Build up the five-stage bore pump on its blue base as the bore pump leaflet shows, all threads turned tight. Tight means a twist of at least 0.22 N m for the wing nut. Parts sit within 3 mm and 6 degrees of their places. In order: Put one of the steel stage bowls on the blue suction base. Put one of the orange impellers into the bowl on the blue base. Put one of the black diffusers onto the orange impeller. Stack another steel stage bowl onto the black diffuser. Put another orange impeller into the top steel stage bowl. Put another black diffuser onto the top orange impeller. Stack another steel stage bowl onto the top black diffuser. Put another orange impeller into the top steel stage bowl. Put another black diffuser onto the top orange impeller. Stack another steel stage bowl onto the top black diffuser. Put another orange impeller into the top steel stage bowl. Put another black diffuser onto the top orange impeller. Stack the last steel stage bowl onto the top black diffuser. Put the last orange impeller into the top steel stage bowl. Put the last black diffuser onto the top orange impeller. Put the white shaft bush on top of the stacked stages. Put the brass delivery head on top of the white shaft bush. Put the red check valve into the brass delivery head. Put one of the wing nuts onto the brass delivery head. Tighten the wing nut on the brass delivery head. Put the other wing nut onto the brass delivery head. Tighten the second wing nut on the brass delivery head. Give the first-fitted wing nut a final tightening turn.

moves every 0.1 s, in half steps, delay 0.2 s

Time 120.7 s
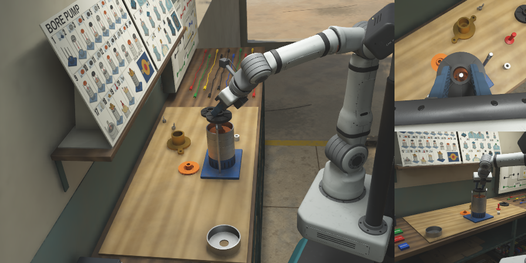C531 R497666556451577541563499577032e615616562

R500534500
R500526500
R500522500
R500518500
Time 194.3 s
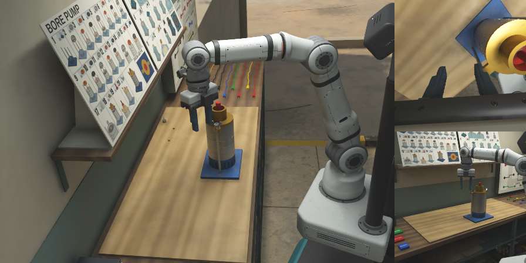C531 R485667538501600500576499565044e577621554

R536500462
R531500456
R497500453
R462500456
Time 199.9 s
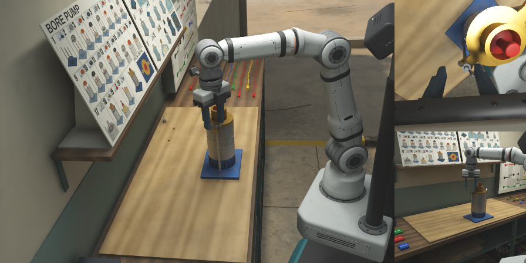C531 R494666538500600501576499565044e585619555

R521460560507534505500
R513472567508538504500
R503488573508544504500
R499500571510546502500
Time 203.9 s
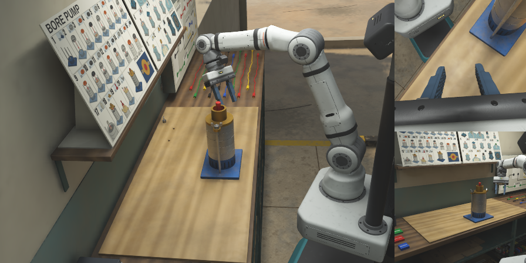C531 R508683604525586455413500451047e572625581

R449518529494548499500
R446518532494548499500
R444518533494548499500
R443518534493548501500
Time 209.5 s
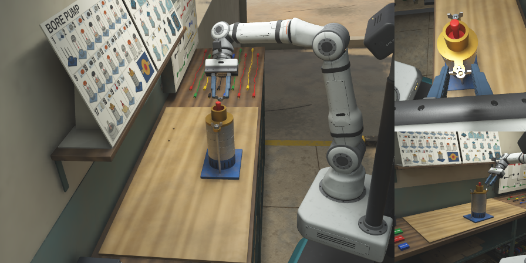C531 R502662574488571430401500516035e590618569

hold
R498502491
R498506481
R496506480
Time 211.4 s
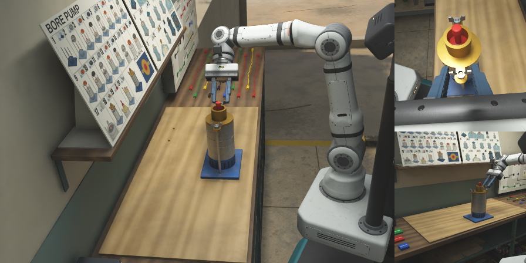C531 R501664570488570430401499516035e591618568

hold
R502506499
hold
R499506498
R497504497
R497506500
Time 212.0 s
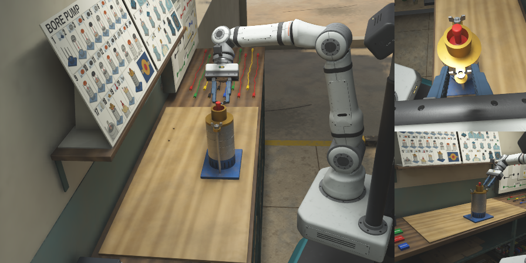C531 R501664570488571430401499516035e591618568

R496506501
hold
R495506504
R495506504502500499500
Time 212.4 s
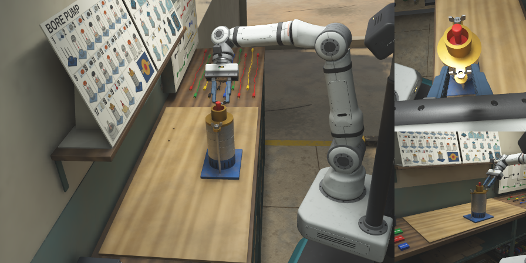C531 R501664570489570430401500516035e591618568

R498504504
R498504501
R500504500501498502500
R500504500
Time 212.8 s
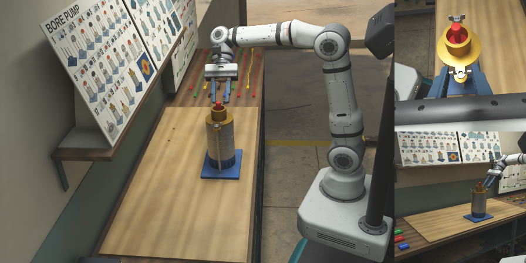C531 R501664570489571430401501516035e590618568

R500504500500498500500
R500504500502498499500
R500504500
R501506502504500499500
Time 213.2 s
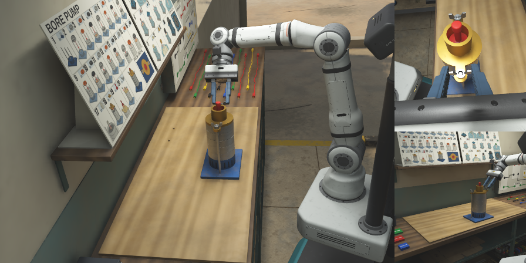C531 R501665570490571430401500515035e590618568

R498506501
R500508503503500497500
R501510502503500497500
hold
R501508502
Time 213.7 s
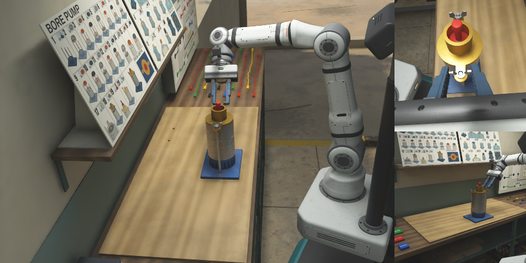C531 R501666570491572432401500514035e590618568

R498508501503498497500
R498506501
hold
R498500501500500500500
hold
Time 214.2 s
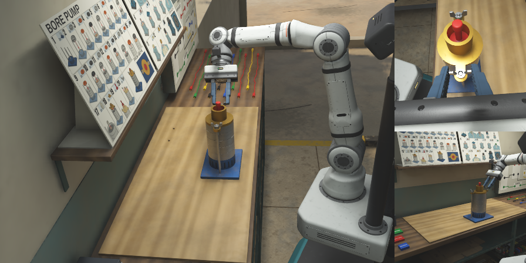C531 R501666570491573432401500513035e589618568

hold
hold
hold
R498500501500502500510
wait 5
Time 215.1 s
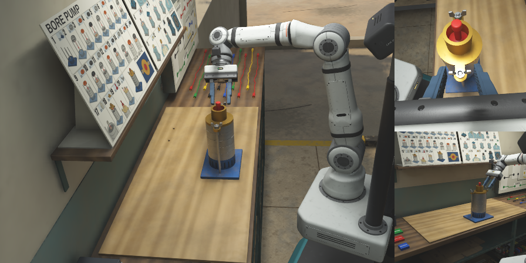C531 R501666570491573432401500514045e590618568

R500500500507500499500
R500500500520500496500
R500500500530500496500
R501500502533500496500
R501500502535500495500
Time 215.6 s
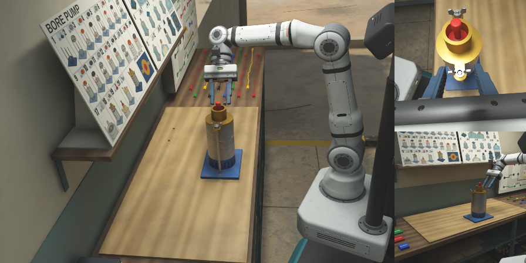C531 R501666570491575435401501514045e590618567

R501502502535500495500
R500502500535498495500
R501500502535500495500
R501500502534500498500
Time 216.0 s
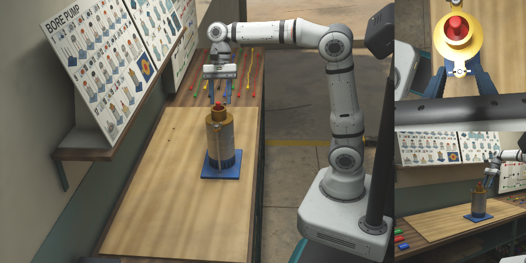C531 R501666571495590458401501514045e592617565

R501500502534500498500
R501502502535500495500
R500502503535500495500
R500500503526476497500
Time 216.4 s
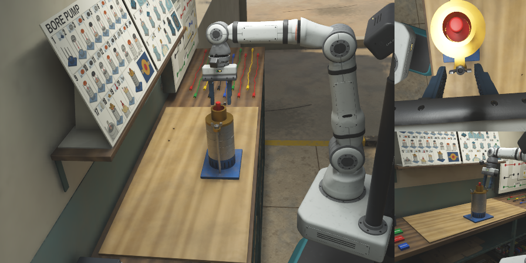C531 R501666571498598482401500513045e594617562

R500498500513432500500
R500502500503400500500
R500502500500390500500
R500500500498390501500
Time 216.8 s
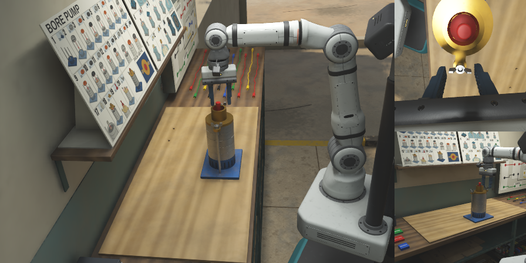C531 R501666571501600500400501492045e593617561

R500500500498390501500
R502500499500388500500
R500500500501388502500
R500500500500388500500
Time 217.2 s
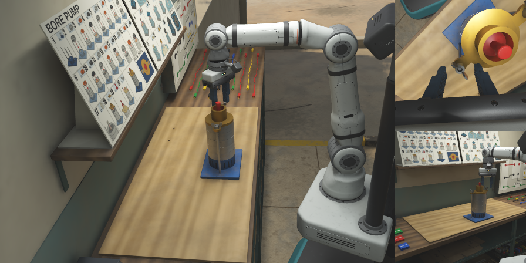C531 R501666571501600500436500423045e593617561

R501498502500390500500
R500500500500388500500
R500500500500386500500
R500500500500410500500
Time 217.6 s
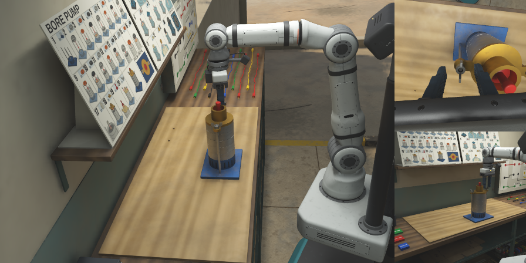C531 R501666571501600500512500401045e593617561

R500500500500454500500
hold
hold
R488500492
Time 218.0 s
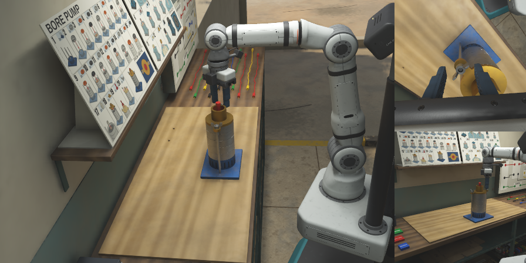C531 R501666571501600500567499426045e593617561

R476498486
R468500493
R468500508
R462500529
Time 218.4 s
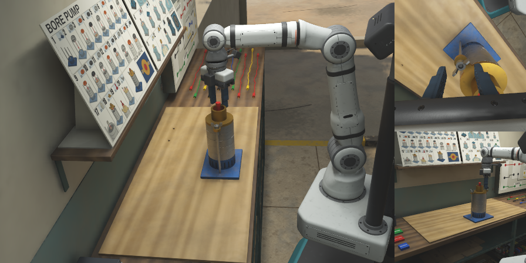C531 R499666570501600500567499426045e591618561

R462500542
R489500543
R519500539
R539498535
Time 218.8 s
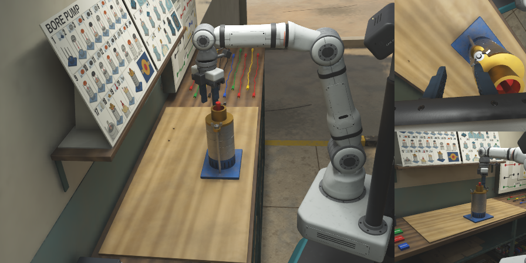C531 R491666575501600500567499426045e582619562

R544498528
R548500499
R545500463
R518500449
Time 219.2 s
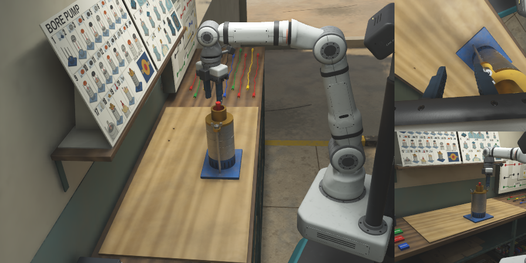C531 R496666581501600500567499426044e587618563

R484500456
R461502462
R456502469
R453500503498500501500
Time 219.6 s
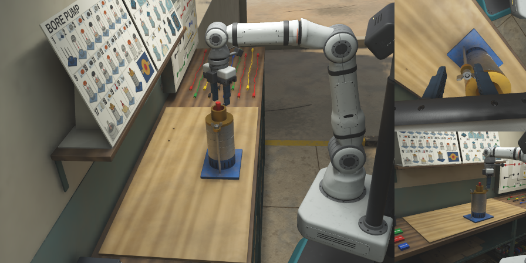C531 R501666574501600500567500426045e592617561

R455500537
R484500550
R518500544
R541498537
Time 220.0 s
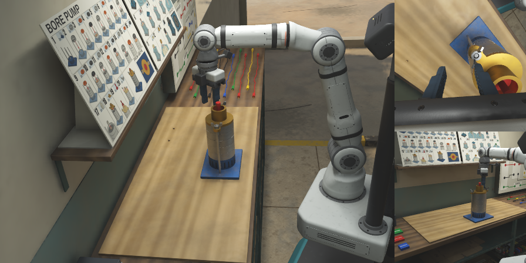C531 R492667574501600500567499426045e583619562

R545498530
R547500500
R545500463
R518500449
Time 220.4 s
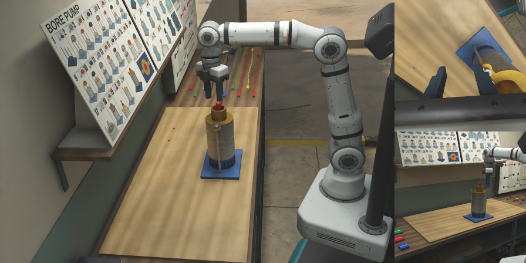C531 R497667582500600499567499426044e588618563

R484500456
R461500462
R456500469
R454500501
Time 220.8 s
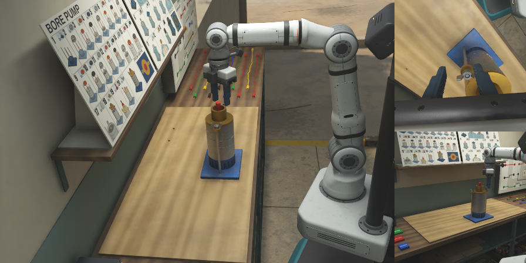C531 R502667575500600500567500426045e592617561

R455502537
R482502551
R517502546
R541498537
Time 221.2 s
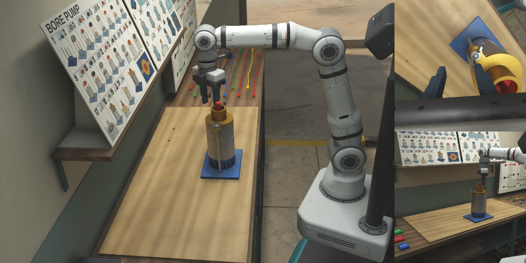C531 R492667574501600500567499426045e583619562

R544498528
R546498499
R545500463
R518498449
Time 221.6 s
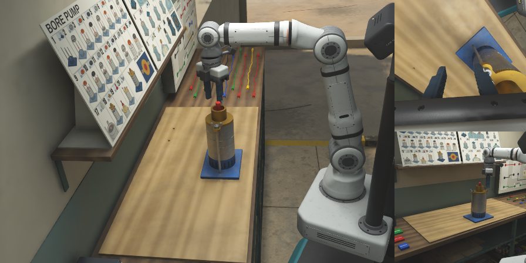C531 R497667582500600499567499426044e588618563

R484498456
R461500462
R457502470
R454500501
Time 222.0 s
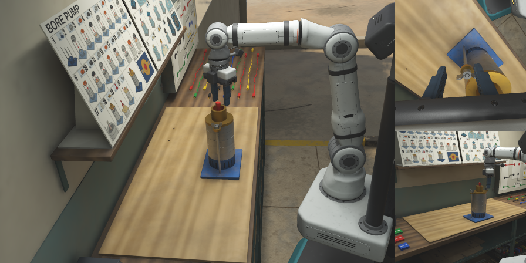C531 R501667574500600500567500426045e592617561

R455500537
R482500551
R516500544
R539498535
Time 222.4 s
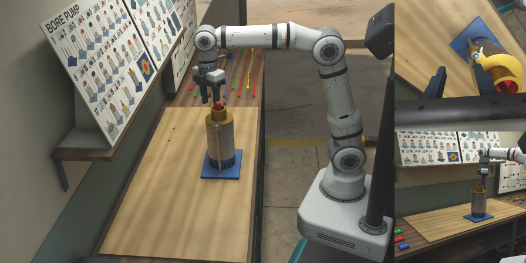C531 R492667574501600500567499426045e583619562

R544498528
R548500499
R545500463
R518498449
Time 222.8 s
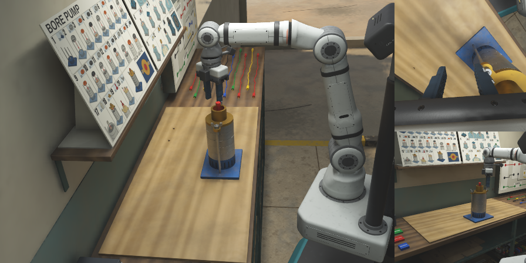C531 R496667581500600499567499426045e588618563

R484498456
R461500462
R456500469
R454500501
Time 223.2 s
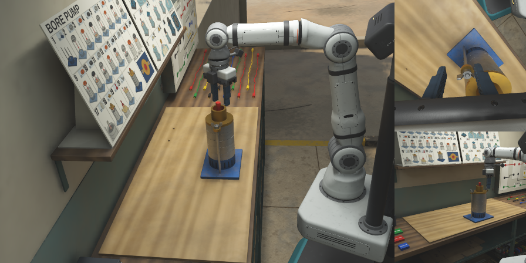C531 R501667574500600500567500426045e592617561

R455500537
R482502551
R517502546
R541498537
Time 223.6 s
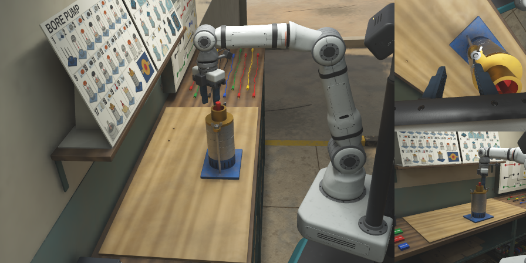C531 R492667574501600500567499426045e583619562

R544498528
R547500497
R545500463
R518498449
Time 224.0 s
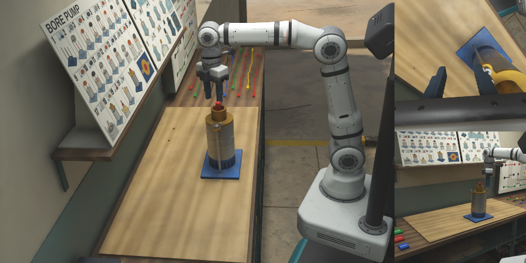C531 R497667582500600499567499426044e588618563

R488498458
R485500469
R501500476
R510500487
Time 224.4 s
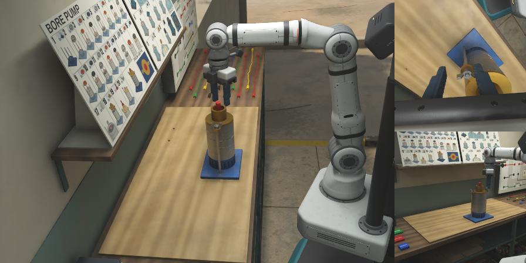C531 R501667574500600500567500426044e593617561

hold
R500500500
hold
R500500500500500500475
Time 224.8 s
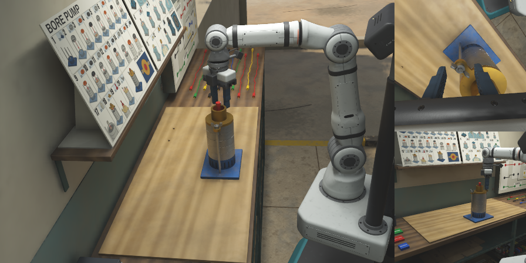C531 R501667571501600500567500426045e593617561

R500504500
R503506500
R503504500
R500502500501508502500
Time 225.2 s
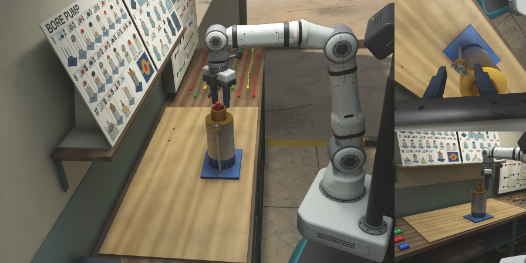C531 R501667571501600500567499426039e593617561

R501500494500542500500
R502498499500582500500
R500500500500602500500
R500500500500606500500
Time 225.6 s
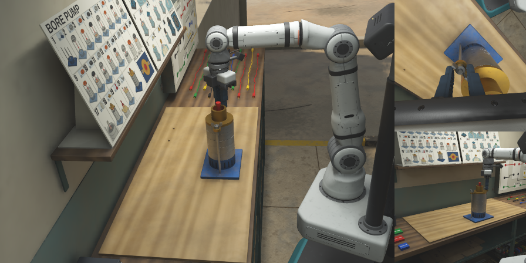C531 R501668571500600500558500419020e594617561

R500500500499606498500
R500500500499606498500
R500500500500606500500
R500500500500606500500
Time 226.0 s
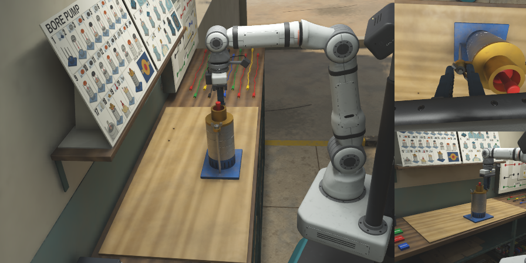C531 R501668571500600500487500401020e594617561

R500500500500608500500
R500498500500608500500
R500498500500606500500
R501498502500604500500
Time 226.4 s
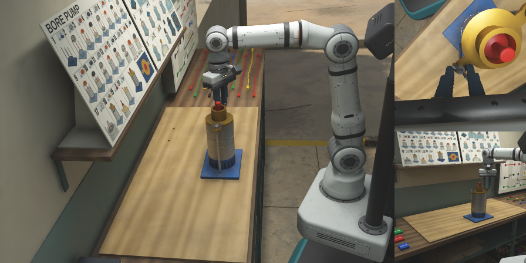C531 R501668571501600500421501438020e594617561

R501498502500592500500
R501498502500572500500
R501498502500542500500
R501498502500518500500
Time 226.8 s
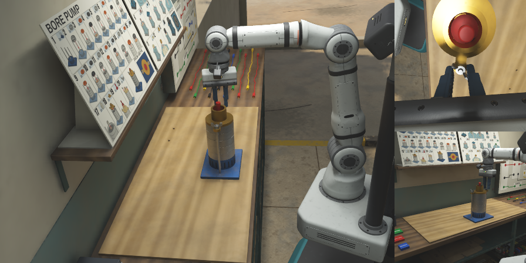C531 R501668571501600500400501506021e594617561

hold
hold
R501498502500502500521
hold
hold
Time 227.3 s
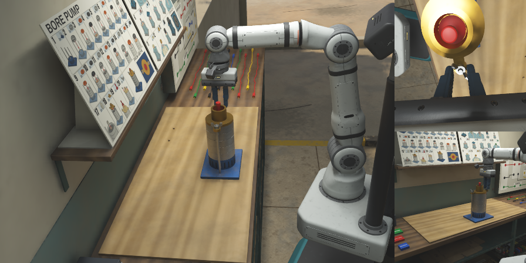C531 R501668571500600500403500524021e594617561

R500500500
hold
hold
R500498500
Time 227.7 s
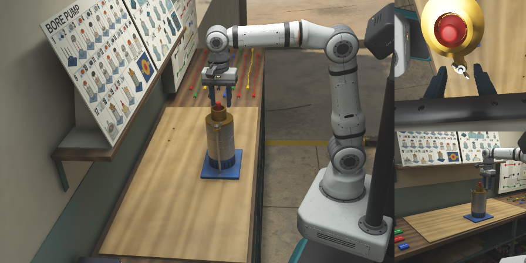C531 R501668571500600500403500525042e594617561

R500482500500496500500
R500466500500488500500
R500460500500468500500
R500464500500448500500
R500466500500436500500
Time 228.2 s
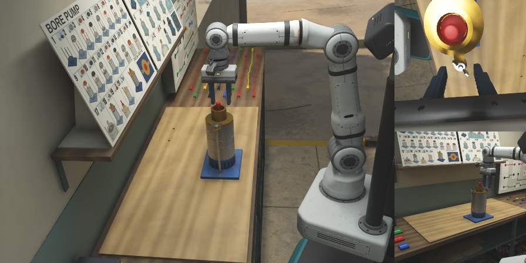C531 R501664571500600500402500521042e593617561

R500470500500434500500
R499474496500436500500
R499478493501440502500
R498484488500444500500
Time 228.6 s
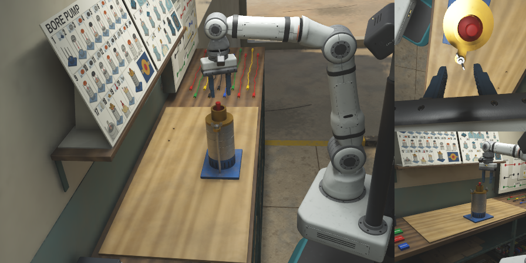C531 R501657571501600500402501479042e592617561

R499488486500446500500
R497492484500446500500
R499492483500446500500
R496494483500442500500
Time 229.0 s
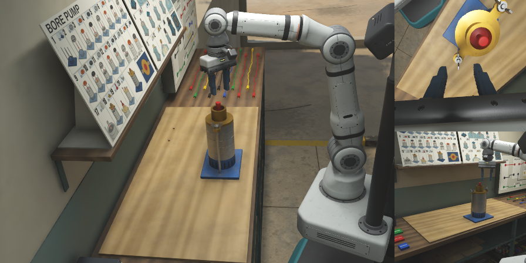C531 R501653569500600500419500441042e591618561

R495496481500438500500
R496498480500434500500
R498498478500432500500
R496498480500430500500
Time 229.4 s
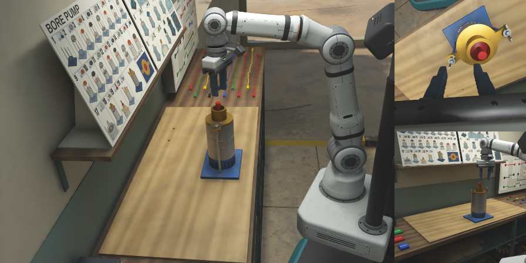C531 R500652565500600500451500413042e590618560

R496498480500430500500
R496500480500430500500
R498500478500430500500
R496500480500430500500
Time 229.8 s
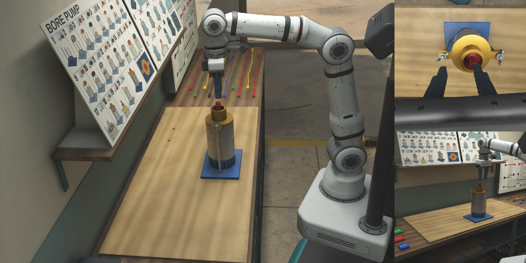C531 R500652561500600500499500400042e589618559

R496500480500428500500
R496502480500428500500
R498502478500430500500
R496504480500430500500
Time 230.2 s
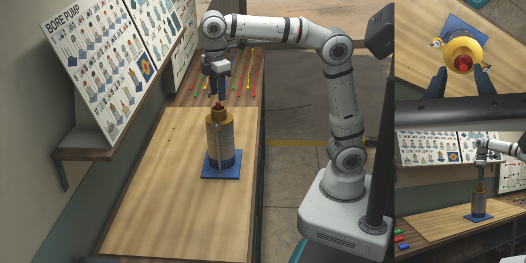C531 R499652556501600501549500413042e588618559

R496504480500430500500
R496504480500430500500
R496506480500430500500
R496508480500430500500
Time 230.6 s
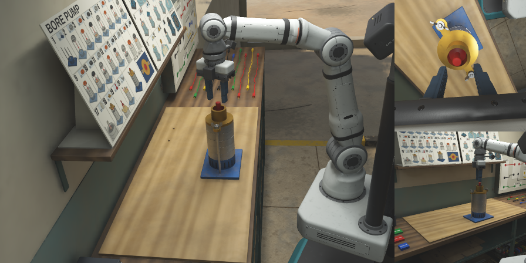C531 R498653552501600501586500448042e588618558

R496508480500430500500
R496510480500430500500
R496514480500430500500
R498516481500430500500
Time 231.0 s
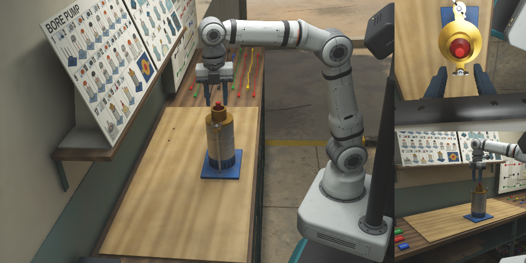C531 R497654548500600501600500497042e587618557

R498516481500432500500
R499518483499438498500
R497518484499446498500
R498516488498454501500
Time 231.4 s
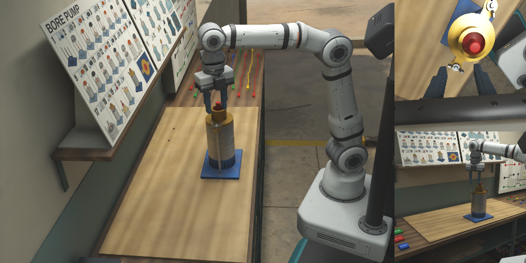C531 R497657544500600501589499546042e587618556

R500516490498458501500
R501518492500462500500
R498522491500464500500
R498528494500476500500
